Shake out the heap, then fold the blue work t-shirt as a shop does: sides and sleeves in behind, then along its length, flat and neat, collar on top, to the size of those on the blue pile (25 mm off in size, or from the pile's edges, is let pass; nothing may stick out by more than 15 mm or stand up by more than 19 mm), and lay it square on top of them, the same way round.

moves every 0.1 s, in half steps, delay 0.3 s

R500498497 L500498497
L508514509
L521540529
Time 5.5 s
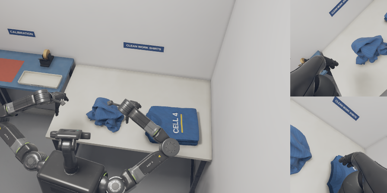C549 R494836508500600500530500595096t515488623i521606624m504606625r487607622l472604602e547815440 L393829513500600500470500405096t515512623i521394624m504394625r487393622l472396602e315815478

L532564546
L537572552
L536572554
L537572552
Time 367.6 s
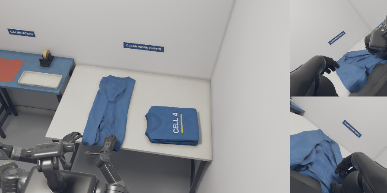C549 R461899497509586550516449585018t515532624i521565625m504566625r487563622l472565609e498877387 L412885486529580553462561430085t515504625i522403625m504403625r487403622l472402606e317828437

R501502494r500497500l500497500 L511528527e521512514
R499502493t501507497i499492497r500497500l500497500 L511528527t501502500i500498500m500497500r500497500l500497498e523512515
Rt499485507i501504502m500503503 L511526527502500499500i500499500m500498500l500498499e524514514
R501502494t499489507i501501502m500500503r500496500l500496500 L511528527t500502499i500498500m500498500r500497500l500498499
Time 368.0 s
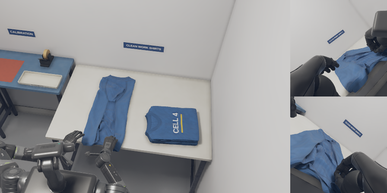C549 R460900496508587549516450585000t516550618i521558623m504557622r487560622l472562609e499877386 L413890491530580553461561431092t514507625i521399625m504400625r487400622l472401605e320830438

R501502494t499492505r500494500l500494500 L510526525i500499500
R501502494t500501501i500497500m500496500r500494500l501494500 L510526525m500499500
Rt500505500i500495500m500495500r500494499l501494500 L505516516t500501500
Rm500495500r500494499l500495500
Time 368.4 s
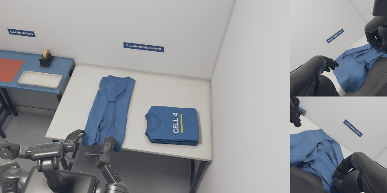C549 R460900495508586550516450585003t515541623i521560625m504558625r487557622l472559610e499878386 L415895496530579553461561431095t515508624i521397625m504398626r487397622l472399604e324832441

Rt500505500i500496500m500495500 L502498499
Rt500504500i500495500m500495500
Ri500494500m500495500 L502498499
Ri500493499
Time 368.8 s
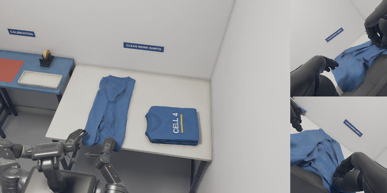C549 R460901495508586550516450585000t515543625i521555626m504552625r487548621l472550610e499878385 L416899499530579553461561431096t515510624i521397625m504397626r487396622l472398604e327835442

Rt501508498i499495499m500497499
Rt502520493i499490496m501494497
Rt504532486i498485493m501491495
Rt505536483i498482492m501490494
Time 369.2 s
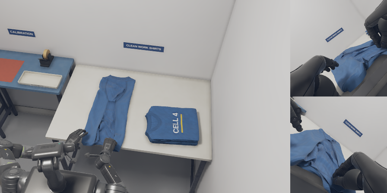C549 R460901494508586550516450585000t515542626i522552626m504549627r487547621l472549610e499878385 L416899499530579553461561431096t515509624i521397625m504397626r487396622l472398604e327835442

Rt505535483i498483492m501490494
hold
Rm503491495
L502496499
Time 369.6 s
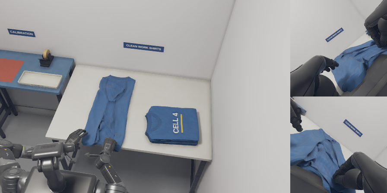C549 R460901494508586550516450585000t513547624i521551626m502548626r487547621l472549610e499878385 L416899499530579553461561431096t515509624i521397625m504397626r487396622l472398604e327835442

hold
hold
hold
hold
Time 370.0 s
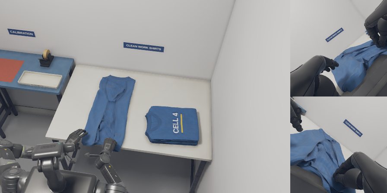C549 R460901494508586550516450585000t514548624i521553627m505548626r487547621l472549610e499878385 L416899499530579553461561431096t515509624i521397625m504397626r487396622l472398604e327835442

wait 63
R503486495502496499500 L502482499494506505500t500499500m500501500r501501500l500501500
R505474493503492497500t504526487i499482492m500491495r500501500 L502466499486512509500t500495501i500504501m500504500r501505500l500504502
R507466492504490499500t502508496i500491496m499499498r500506501l499505500 L502452499482516512500t500494500i500504500l500502501
R507466492504490499500t501499499i501494498m499500499r500504500l500504500 L502454499482518512500t500495500i500506500m500506500r500507500l500503502e486428521
R509466492504490499500t500491500i502502499m499506499r500507500l500507500 L503454497482518512500t500496500l500506503
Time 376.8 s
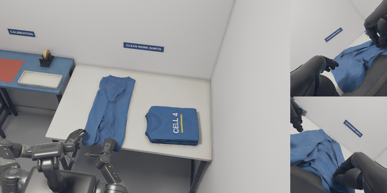C549 R460899494508586550514449585000t514548624i521554627m505548626r487547621l472549610e499878385 L416897499530581551459559430096t515509624i521397625m504397626r487397622l472399604e326834442

R511468491504488499500t500495500i500498499m499504500r500503500l501503500e538488500 L503456500482518512500t500495500i500504500m500506500r500505500l500507503
R521474485506488501500t500491500i500507500m500506499r500507500l501507500e552486488 L513466503484520513500t500495500i500504500m500505500r500505500l500503501
R535480477507486499500t500497500i500501499m500503500r500502500l500502500 L523478510489522512500t500495500i500507500m500505500r500505500l500504501
R545486473508484501500t500492500i500506499m500508500r500507500l500506500 L530490512492524509500t500495500i500504500m500505500r500505500l500504501
